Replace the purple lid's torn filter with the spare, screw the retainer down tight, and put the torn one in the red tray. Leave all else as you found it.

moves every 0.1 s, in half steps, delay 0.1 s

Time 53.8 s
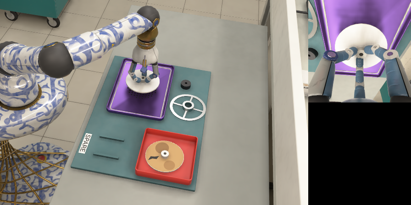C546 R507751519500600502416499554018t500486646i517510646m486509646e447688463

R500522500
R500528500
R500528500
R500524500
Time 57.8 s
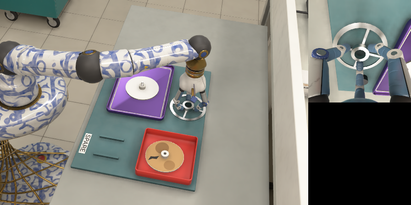C546 R547761498501600501416500554042t500470646i524514647m475515647e468705478

Rt500505500i499499500m504497500
Rt500506500m501499500
Rt500506499
Rt500502499i497498499m503498499
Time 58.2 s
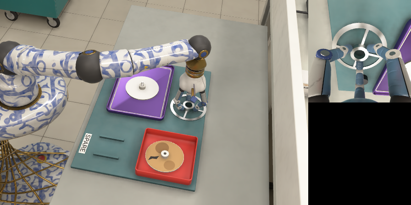C546 R547761498501600501416500554036t500474647i523513647m476514647e468705478

R500494500t500507497i489493495m511493495
R498484501t500513494i481489491m519488491
R498464501t500517492i478488488m523486488
R498448501m522487489
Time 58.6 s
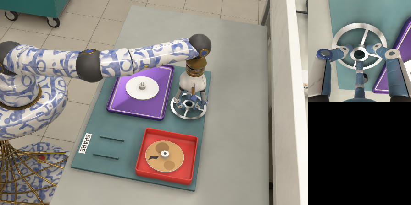C546 R547759498501600501416500554033t500476647i521511646m478513647e468704478

R500440500t500516493i479489489m521487489
R500440500e503486521
R500462500
hold
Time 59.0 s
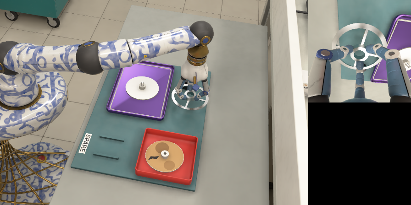C546 R547747498501600501416500554033t500476646i520512646m478514647e468700482

R500498500
hold
R495498502
R477498513
R452498524
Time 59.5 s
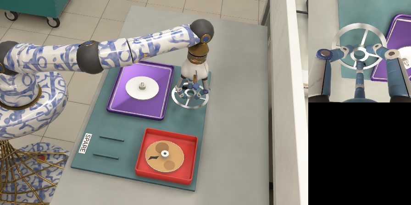C546 R547747498501600501416500554033t500476646i520512646m478514647e468700482

R426496536
R408496544i479490489m520486489
R400494550503500501500e444468449
R398496551503500503500
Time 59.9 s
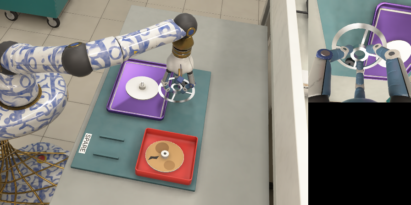C546 R533746506501600500416501554033t500476646i520512646m478514647e458693471

R401500549
R409502546
R430512534
R455520522
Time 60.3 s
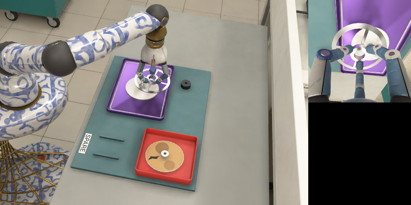C546 R512746516501600501416500554033t500476646i520512646m478513647e448687464

R477516513e498508490
Re504508494
hold
R500498500501500502500
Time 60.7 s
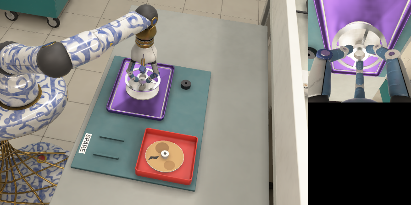C546 R506750519500600502416499554033t500476646i520512646m478513647e446687462

hold
R500500500
R500508500
R502518499
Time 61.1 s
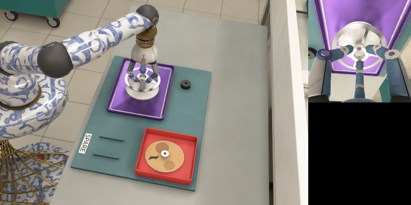C546 R506750519499600502416498554033t500476646i520512646m478513647e446687463

R502524499
R500524500
R500520500
R500514500
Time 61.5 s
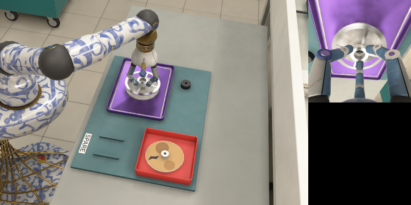C546 R506754519499600502416498554033t500476646i520512646m478513647e447689462

R500514500
R500514500
R500512500
R500510500i479490490m520485489
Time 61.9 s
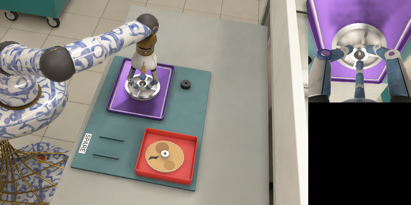C546 R506758519499600502416498554033t500476646i520512646m478513647e448690462

hold
hold
Rt500512495i484493493m516489492
R500498500t500504499i494497498m506496498
R500494500t500499500i501500500m500501500
